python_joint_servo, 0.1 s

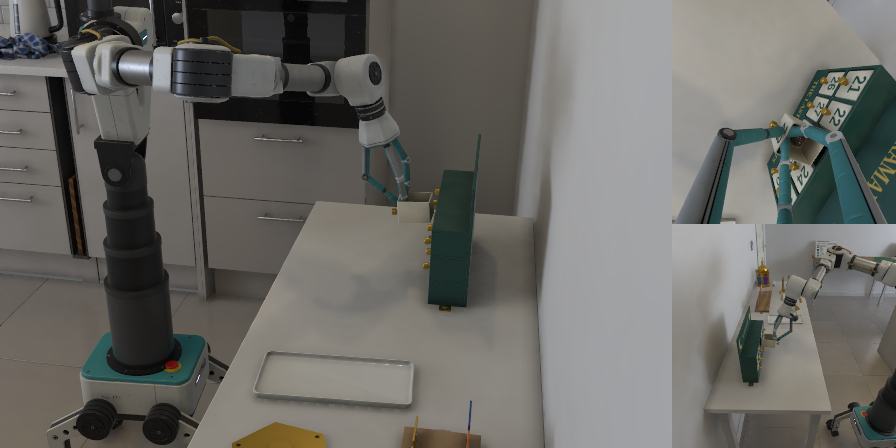R joints 105 44 -111 108 80 -65 73, 669 -172 152, 31 6 -95, 95 -13 30, 0, tips 0 -5 197, 3 4 198, -4 4 198. Torso joints 354. Base. Camera 695 -1852 879, -9 90 -42, 100 10 0
arm.servo_j([1.835, 0.768, -1.941, 1.880, 1.395, -1.128, 1.280])
arm.gripper.move(0.000)
arm.move_thumb(0.000, -0.005, 0.197)
arm.move_index(0.003, 0.004, 0.198)
arm.move_middle(-0.004, 0.004, 0.198)
torso.move(0.354)
base.move(0.000, 0.000, 0.000)

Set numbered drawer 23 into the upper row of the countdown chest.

arm.servo_j([1.818, 0.810, -1.947, 1.930, 1.314, -1.079, 1.324])
arm.gripper.move(0.078)
arm.move_thumb(0.000, 0.033, 0.176)
arm.move_index(-0.045, -0.026, 0.162)
arm.move_middle(0.044, -0.025, 0.162)
